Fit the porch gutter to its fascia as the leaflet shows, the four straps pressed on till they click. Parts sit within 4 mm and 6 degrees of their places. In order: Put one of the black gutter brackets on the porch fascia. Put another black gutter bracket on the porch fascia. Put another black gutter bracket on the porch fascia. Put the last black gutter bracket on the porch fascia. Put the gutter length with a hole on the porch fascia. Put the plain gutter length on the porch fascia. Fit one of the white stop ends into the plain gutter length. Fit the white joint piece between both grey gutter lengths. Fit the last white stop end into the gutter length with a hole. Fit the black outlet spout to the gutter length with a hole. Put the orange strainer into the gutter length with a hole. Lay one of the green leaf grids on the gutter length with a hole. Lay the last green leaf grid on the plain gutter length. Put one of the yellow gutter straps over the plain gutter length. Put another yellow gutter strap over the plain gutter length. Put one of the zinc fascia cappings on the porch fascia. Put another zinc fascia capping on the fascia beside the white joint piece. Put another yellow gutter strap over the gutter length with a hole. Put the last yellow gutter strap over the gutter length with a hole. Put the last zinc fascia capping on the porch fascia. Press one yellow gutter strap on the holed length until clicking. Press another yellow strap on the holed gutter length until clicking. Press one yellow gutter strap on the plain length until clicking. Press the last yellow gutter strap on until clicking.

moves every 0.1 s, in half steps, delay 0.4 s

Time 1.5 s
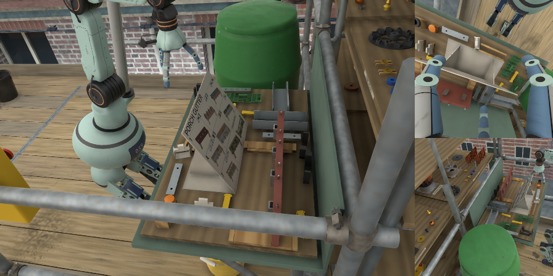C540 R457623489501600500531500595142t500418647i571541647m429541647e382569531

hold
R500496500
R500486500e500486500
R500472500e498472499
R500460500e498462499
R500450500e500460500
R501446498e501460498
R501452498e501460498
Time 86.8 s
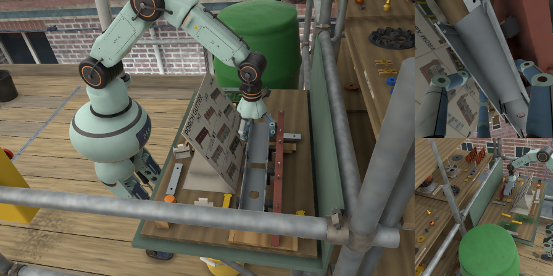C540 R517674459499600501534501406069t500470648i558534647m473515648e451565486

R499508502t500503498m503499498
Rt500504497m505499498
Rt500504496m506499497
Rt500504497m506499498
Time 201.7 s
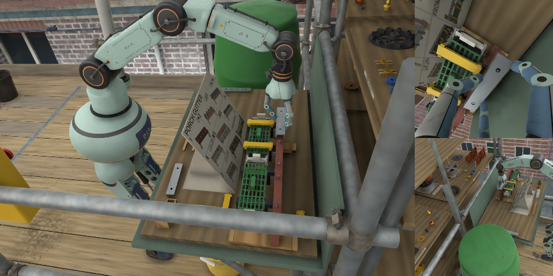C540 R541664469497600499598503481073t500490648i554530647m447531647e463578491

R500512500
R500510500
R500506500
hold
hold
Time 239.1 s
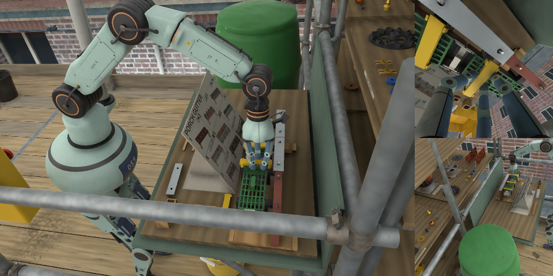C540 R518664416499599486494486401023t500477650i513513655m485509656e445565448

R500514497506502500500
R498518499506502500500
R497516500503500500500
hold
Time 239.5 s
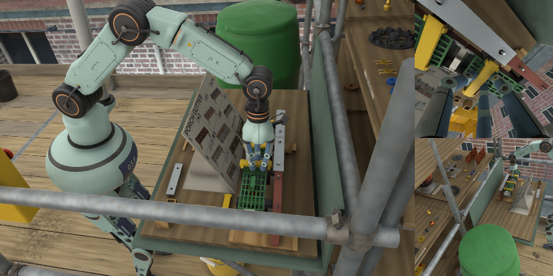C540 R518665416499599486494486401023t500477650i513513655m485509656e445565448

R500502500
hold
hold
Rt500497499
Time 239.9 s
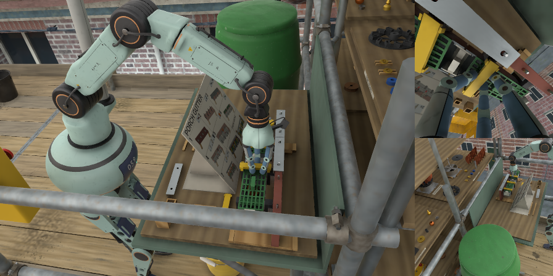C540 R517668416499599489494489401023t500477650i513513655m485509656e445566447

hold
Rt500496499
Rt500496500
Rt500496500
Rt500496500
Rt500496499
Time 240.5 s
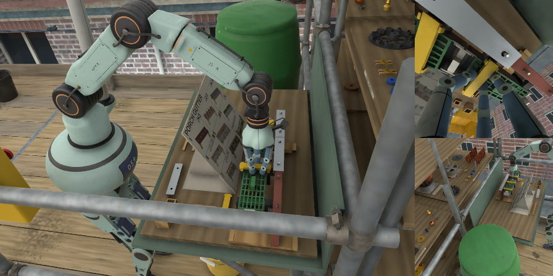C540 R518668416499599489494489401024t500475650i513512655m485508656e446566447

Rt500496499
Rt500496499
hold
hold
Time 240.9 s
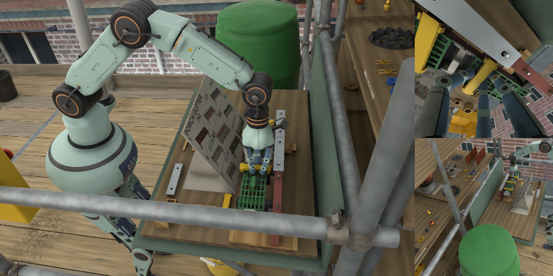C540 R518668416499599489494489401027t500470649i513512655m485507656e445566447

R500492497t500500499
R501482496
R500466497t500501499
R498456499t500502499
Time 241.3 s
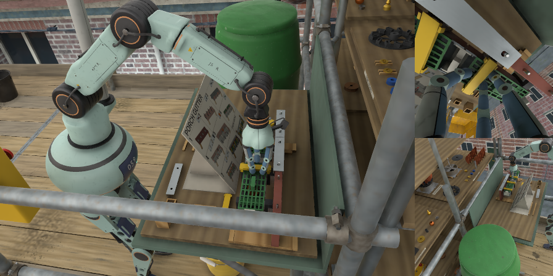C540 R518668416499599489494489401029t500466648i513512655m485507656e445566447

R500460500t500503499
R500474500t500503499
Rt500503499
R500496500
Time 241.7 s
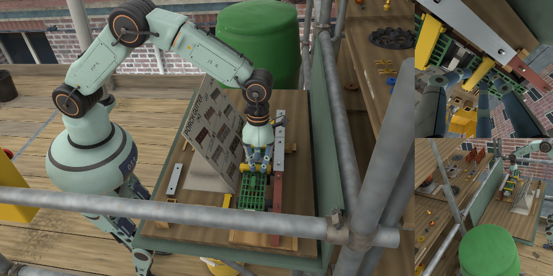C540 R518663415499599489494489401029t500467647i513512655m486507656e443564447

Rt500502499
Rt500502499
hold
Rt500493502i509504501m491505501
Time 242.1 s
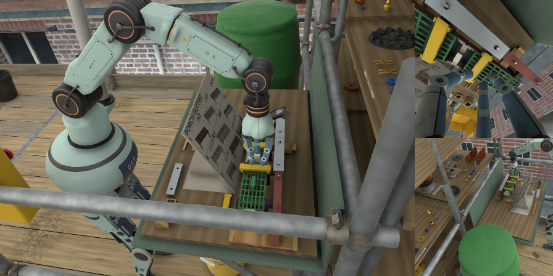C540 R517658415499599489494489401026t500470646i513512655m486507656e443563447

Rt500476506i523511502m479513502
Rt500458504i541520497m455527496
Rt500457500i547524492m446532490
Ri535517492
Rt500487497i524512492m477514491
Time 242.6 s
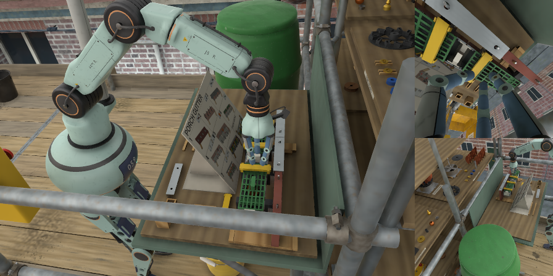C540 R517658415499599489494489401032t500468646i516514656m483508656e442563447

Rt500492498m488507494
Rm491506494
Rt500497499m491505494
R498498499t500506500i496498499m501500496
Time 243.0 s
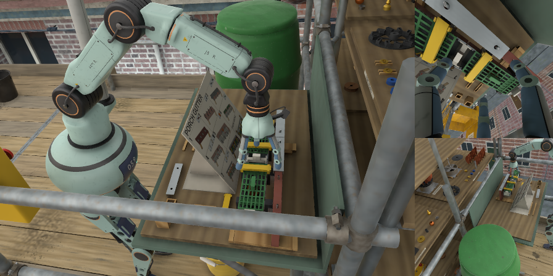C540 R517658415499599489494489401132t500423648i563537651m437536652e442563447

R494488498t500513500i490494499m508496497
R488474495t500512499i491495499
R474448491t500510499i491495499m504497497
R461424488t500507500i491495500m507496499
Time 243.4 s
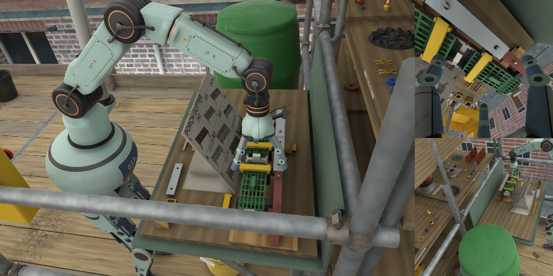C540 R517658415499599489494489401142t500417647i570541647m431540649e442562447

R452404486t500506500i490494500m509495499
R449396483t500505500i490494500m510494500
R446390481t500506500i490494500m510494500
R446392483t500507500i490494500m510494500
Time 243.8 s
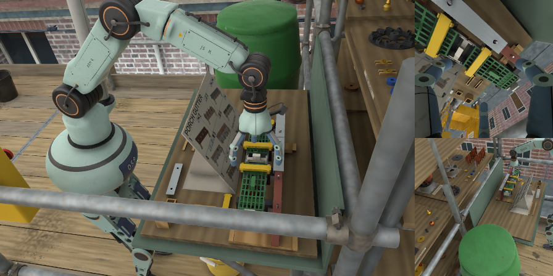C540 R513650414499599489494489401120t500432646i558534647m440535647e436556448

R446390483t500508500i490494500m510494500
R444392482t500508500i490494500m510494500
R431406479t500508500i490494500m510494500
R416424476500502500500t500508500i489494500m510494500
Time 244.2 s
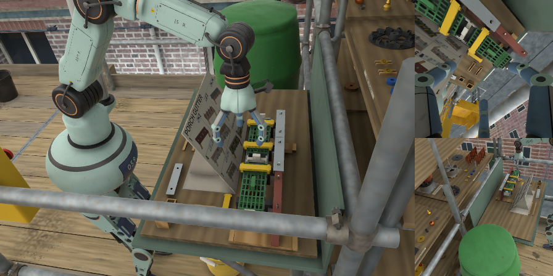C540 R502627410500599489494489401097t500439647i547527647m452528647e423546450

R398460475500506500500t500509500i491495500m510494500
R390502476502512501500t500512500i495498500m505497500
R409550481501530498500t500512500i497498500m504498500
R433588486501548496500t500512500i499499500m502499500
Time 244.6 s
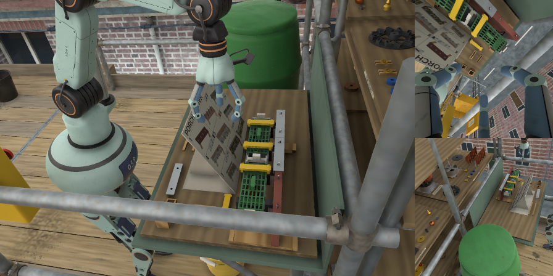C540 R488605406500599489494489401073t500449647i535520647m464521647e409540453

R460610492504558495500t500502500i495497499m506496499
R477620496505566494500t500504500i499500500m501499500
R484622497504568493500
R483622499502568494500i502501500
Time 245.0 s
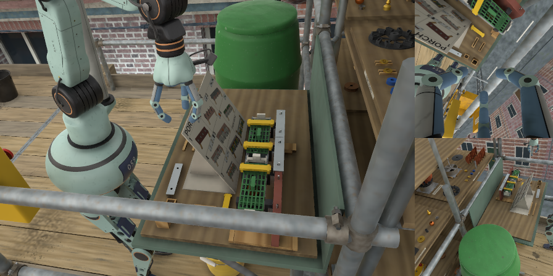C540 R467610402500599490477490403053t500463647i528516647m471517647e397536458

R483620499504566495500
R487620500505566494500
R499618502504564495500
R512610505504558495500
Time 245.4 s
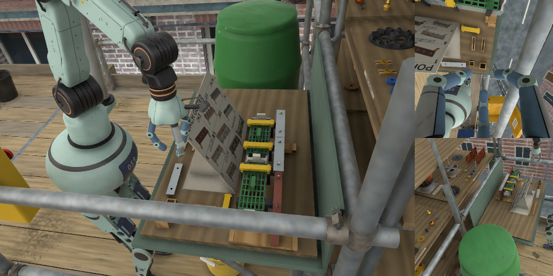C540 R462636401501600493434496425046t500468647i526515647m473515647e402537454

R529598509504548495500
R542590512503542497500
R552580512501534498500
R558570515501528498500
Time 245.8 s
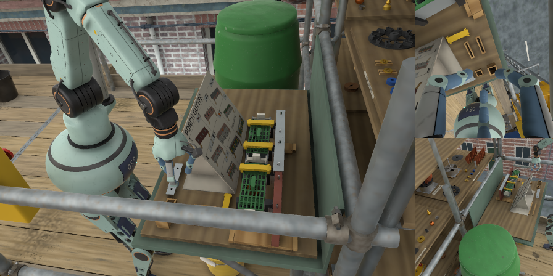C540 R460662401502600497406500465047t500468647i528516646m473515647e412543444

R561566517503526497500
R561564515503526497500
R558562515501524498500
R555558515501522498500
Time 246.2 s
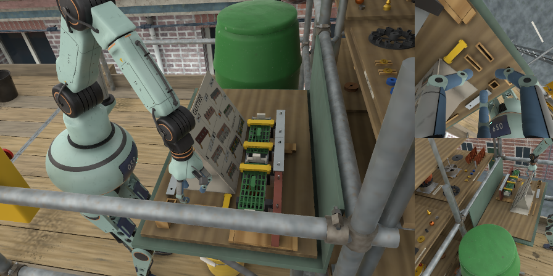C540 R470681403502600498400502494047t500468647i528516646m473515647e427553437

R543544510501518498500
R528528508500512497500
R513514503
hold
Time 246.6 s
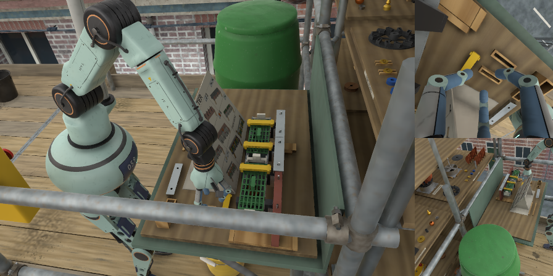C540 R483695406503600500401503513047t500468647i528516646m473515647e439565435

hold
hold
R499512502
R499526504
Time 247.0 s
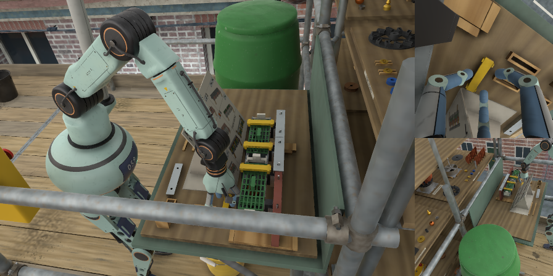C540 R489700408504600499402504520047t500468647i528516646m473515647e442568434

R499532504500502500500
R499528502
R500518500
hold
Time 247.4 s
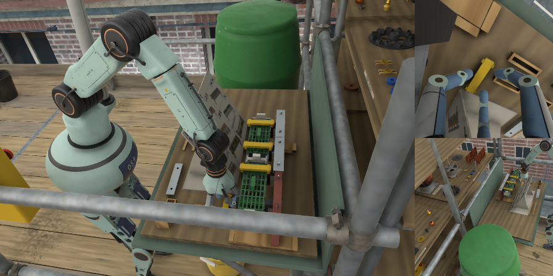C540 R489703408504600500402504520047t500468647i528516646m473515647e443570434

hold
hold
Rt500503501i497498501m503499501
hold
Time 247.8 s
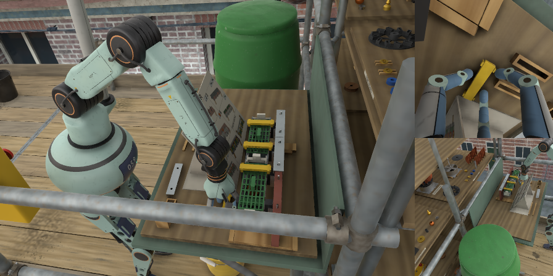C540 R489707408504600499402504521047t500468647i528516646m473515647e445572433

Rt500503501
Rt500504501i497498500m503498500
Ri497498500m504498500
Rt500504501i496498500m504498500
Rt500505500i496498500m504498500
Rt500506500i496498500m504497500
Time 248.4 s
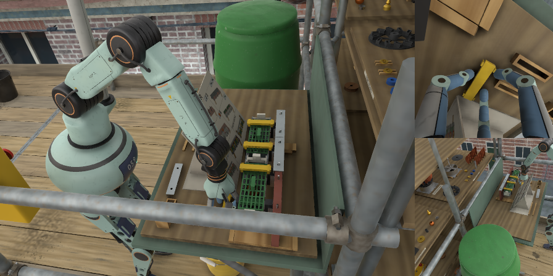C540 R489707408504600499402504521041t500471648i525514647m475515648e445572433

Rt500507499i496498500m504497499
Rt500508498i496498499m505497498
Rt500509497i495497499m506496498
Rt500510496i495495498m505494497
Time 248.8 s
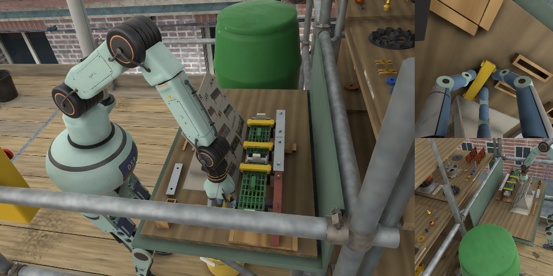C540 R489707408504600499402504521032t500477649i521512647m480512648e445572433

R500498500t500511495m504493497
R500486500t500512495i496492497m504492497
R500470500500498500500m503492498
R496448499500488500500
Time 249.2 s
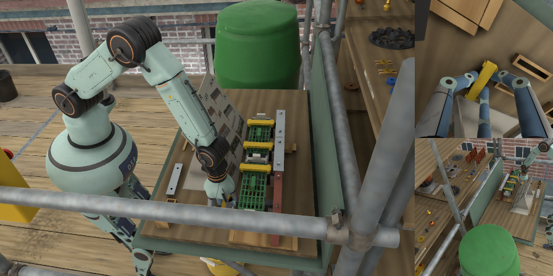C540 R489707408504600499402504521026t500480648i518512647m482513647e445572433

R490428499500474500500
R486420498500454500500
R481422497500438500500
R484422494502430501500
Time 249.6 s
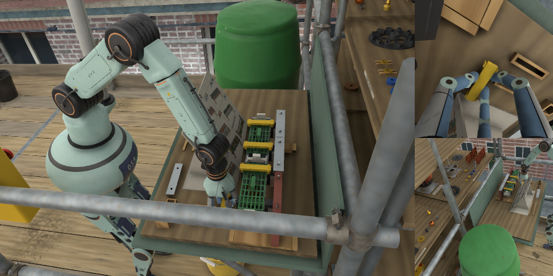C540 R488702408504600499402504519025t500481648i517512647m482512647e442568434

R489420491500428503500
R504422483500428503500
R523422472500428500500
R548426459502432501500
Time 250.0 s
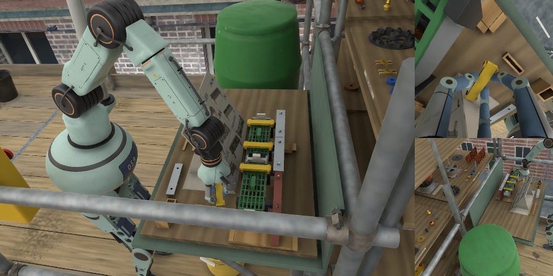C540 R485685408504600501402504482025t500481648i517512647m482512647e432557438

R569430449502436501500
R582432443501438498500
R583438442501440498500
R580464442501444498500
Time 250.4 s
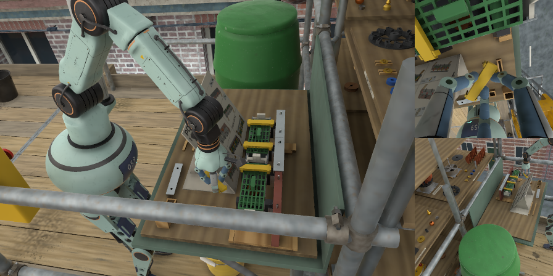C540 R487668403503600502425503434025t500481648i517512647m482512647e429554439

R573496447501448498500
R550538466501466498500
R520568485498486499500
R504562498
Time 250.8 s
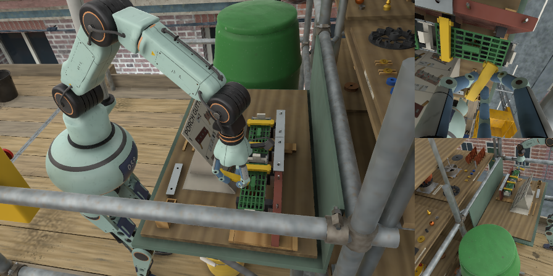C540 R504653391501600504462504408025t500481648i517512647m482512647e437564432

R499540502
R500520500
hold
R500500500
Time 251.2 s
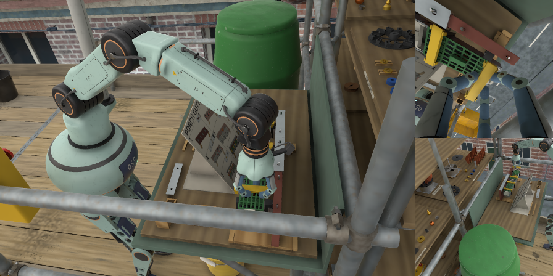C540 R513663385500600504482504402025t500481648i517512647m482512647e444574428

hold
R499500502
R499504507500502500500
R500508513497502500500
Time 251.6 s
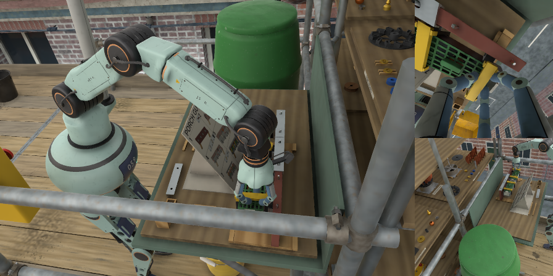C540 R513666385501600504482504402025t500481648i517512647m482512647e444575427

R499514510497502500500
R500514506
R500510500
R500504500
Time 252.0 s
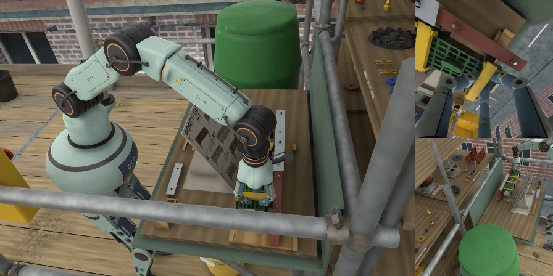C540 R513667386501600504481504402025t500481648i517512647m482512647e444574428

hold
hold
R500498500t500506498i498496499m502496499
Rt500501500i499500500m501500500
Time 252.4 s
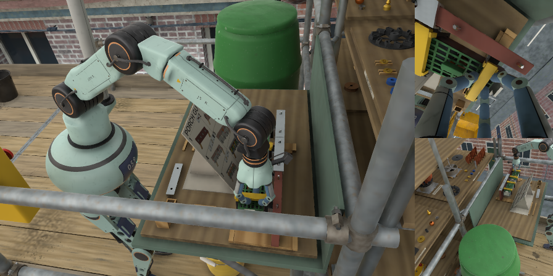C540 R513669387501600503480503402025t500481648i517512647m482512647e444574428

R500496500t500498500i502501500m498501500
R500492500t500496500i504502500m496502500
R500488500t500489498i510504499m490504499
R500484500t500490498m491503499
R500482500t500495499i505501500m496500500
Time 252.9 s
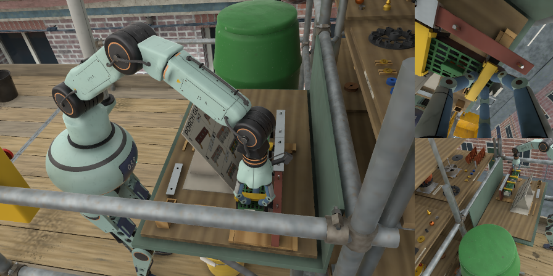C540 R513669387501600503480503402026t500480649i517513647m482513647e444574429

R500482500i501499500m500499500
R500488500t500502500
hold
hold
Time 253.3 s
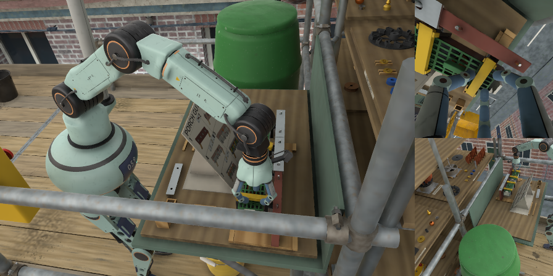C540 R513666387501600503480503402044t500470647i525516646m474516647e444573429

R501488498t500494500i505503500m495502500
R500472500t500492500i507504500m493504500
R499444502
R491422505500498500500t500496500
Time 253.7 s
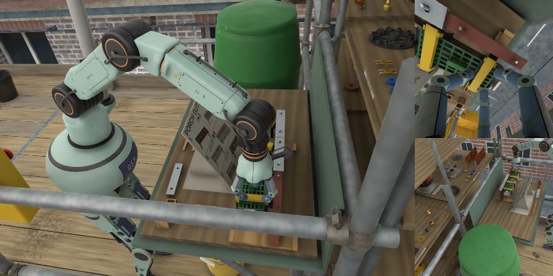C540 R513664387501600503480503402042t500471647i525515647m475515647e443572429

R466416521500490500500
R441424539500480500500
R419446552500474500500
R406468562500470500500
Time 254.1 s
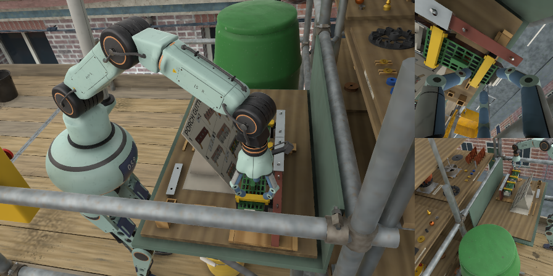C540 R512655387501600503480503402057t500464647i531518647m469518647e441568431

R402478564502468501500
R401480565500468503500
R399482567500468503500
R401482565502468501500
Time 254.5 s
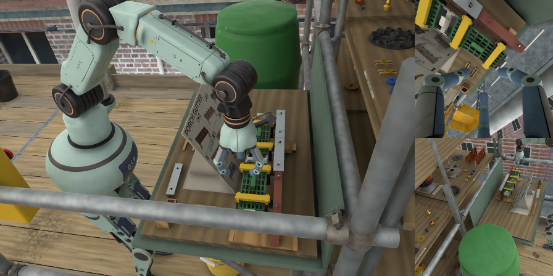C540 R498641396502600502496502400059t500463647i532519647m468519647e426551441

R402482564502468501500
R402480564502468501500
R401480565500468503500
R401484565500466503500
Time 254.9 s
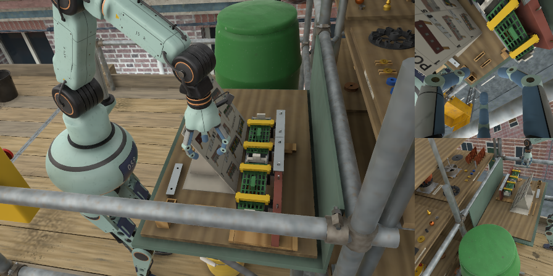C540 R477637411501600502520502402059t500463647i532519647m468519647e407539453

R411494566502458501500
R426508563502448501500
R458530551500438503500
R488548539500432503500
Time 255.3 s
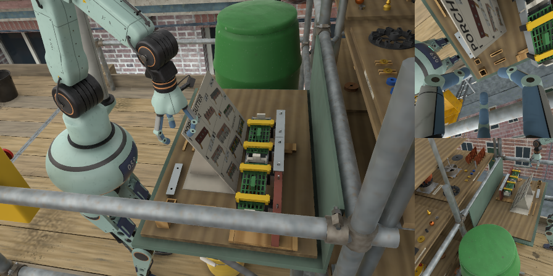C540 R455633425500600501543501409059t500463647i532519647m468519647e386533466

R508560531502432501500
R517570527502432501500
R518582523502440501500
R516592518501450498500
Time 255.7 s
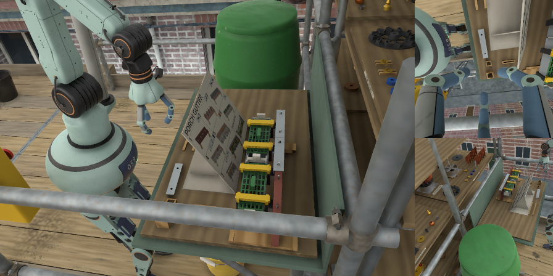C540 R442637437499600501575501434059t500463647i532519647m468519647e377533471

R509592511501470498500
R503590505501486498500
R502588501
R499588502
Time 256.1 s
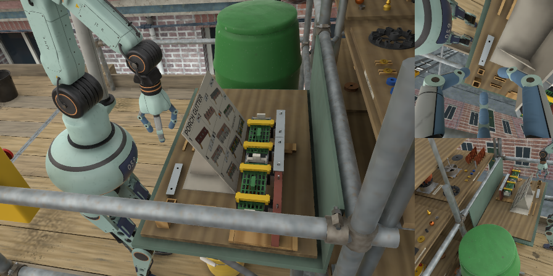C540 R446654442498600501597502476059t500463647i532519647m468519647e390534465

R500586500498500499500
R499588502
R499584502
R500578500
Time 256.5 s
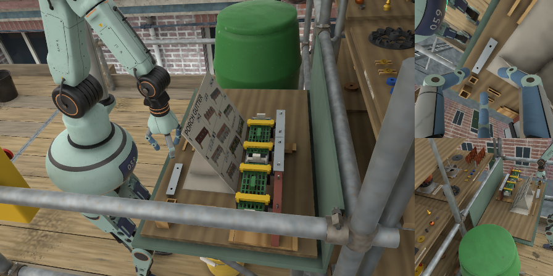C540 R447674444498600501599502486059t500463647i532519647m468519647e408538458

R498560499
R500538500
R499516502
R499504502
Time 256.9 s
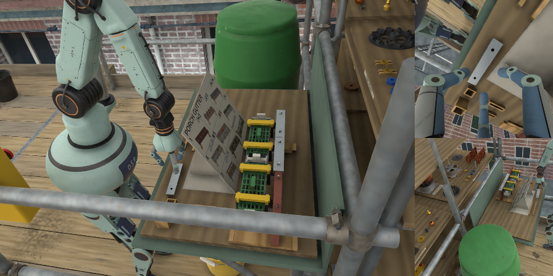C540 R447692444498600500599502486059t500463647i532519647m468519647e427549452

hold
hold
R503506500
R503514500
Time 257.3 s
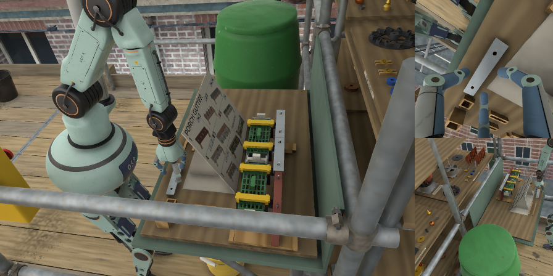C540 R447700444498600500599502486059t500463647i532519647m468519647e432552450

R504524498
R503530500502502501500
R503524500
R501516498500500500500
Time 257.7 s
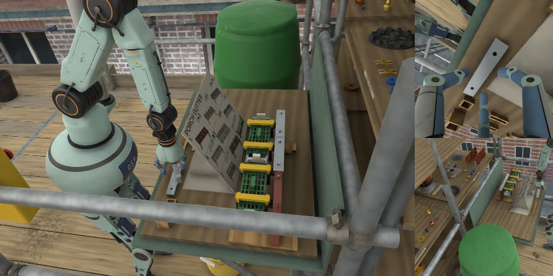C540 R447701444499600500599501486059t500463647i532519647m468519647e433553450

R500508500
hold
R500500500
hold
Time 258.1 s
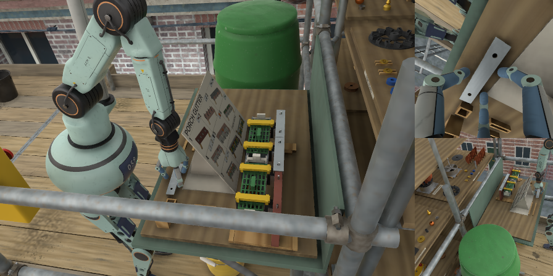C540 R448706443498600501599502486059t500463647i532519647m468519647e438558448

hold
Rt500508500i495497500m505497500
Rt500506501
Rt500506501i495497500m505497500
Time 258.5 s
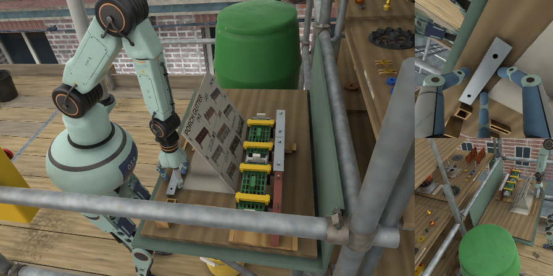C540 R448707443498600501599502486059t500463647i532519647m468519647e438558448

Rt500507501i495497500m505497500
Rt500508500
Rt500509499
Rt500511498i498498500
Rt500512497i497496499m503496499
